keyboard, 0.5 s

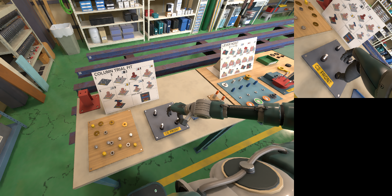R 158 595 354, -2 100 1, -64 -2 77, 44, tips 15 18 124, 24 77 126, 7 76 125, -10 40 66, -21 39 59. Base. Head -20 49. Camera 1558, 0 76 65, 100 1 0

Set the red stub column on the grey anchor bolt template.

> s1 x1 B -1 114 0.2
